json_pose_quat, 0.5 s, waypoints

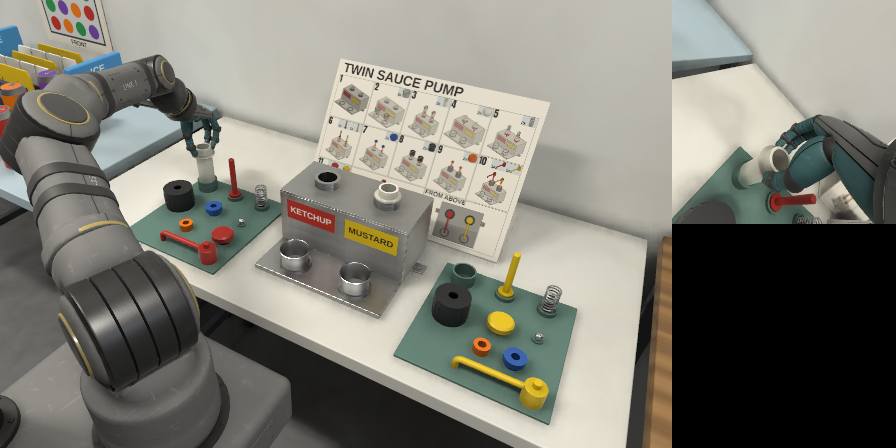R 553 375 101, 0 0 -100, 100 0 0, 33, tips 13 16 105, 20 61 105, 5 61 105. Base. Camera -136 -322 616, 70 38 -60, 49 -87 2
{"arm": {"position": [0.553, 0.375, 0.101], "rotation": [0.000, -0.707, -0.707, -0.002], "gripper": 0.033, "thumb": [0.013, 0.016, 0.105], "index": [0.020, 0.061, 0.105], "middle": [0.005, 0.061, 0.105]}, "base": [0.000, 0.000, 0.000]}

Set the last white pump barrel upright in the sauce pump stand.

{"arm": {"gripper": 0.014, "thumb": [0.013, 0.026, 0.103], "index": [0.020, 0.055, 0.105], "middle": [0.005, 0.056, 0.104]}}
